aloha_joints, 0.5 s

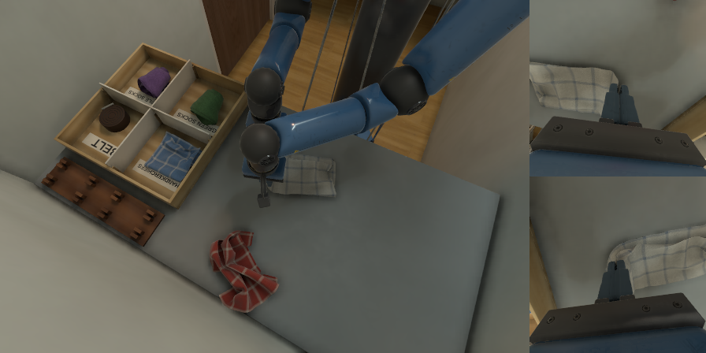R joints -16 -11 118 2 -103 -3, 362 -126 75, 5 5 -100, -35 94 3, 2. L joints -37 22 78 3 -102 -122, 454 -79 74, -7 -1 -100, 34 -94 -2, 5. Torso joints 701. Base. Camera 664 68 731, -30 -22 -93, -50 86 -4
[-0.645, 0.376, 1.359, 0.047, -1.784, -2.136, 0.05, -0.284, -0.189, 2.053, 0.034, -1.804, -0.061, 0.02, 0.701, 0.000, 0.000, 0.000]

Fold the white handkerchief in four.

[-0.615, 0.321, 1.467, 0.048, -1.853, -2.139, 0.07, -0.381, -0.197, 2.087, 0.030, -1.817, 0.021, 0.00, 0.701, 0.000, 0.000, 0.000]
